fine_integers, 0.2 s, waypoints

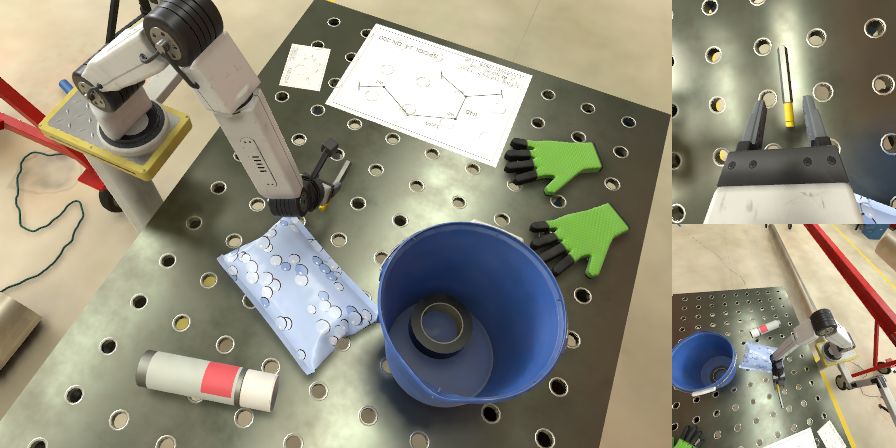R 478 104 82, 1 74 -68, 100 -2 0, 42. Camera 746 -430 995, -20 44 -88, 90 43 1
47828,10409,8198,-17499,-17202,-7689,4158

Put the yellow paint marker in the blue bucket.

47868,11201,5908,-17495,-17209,-7686,4158
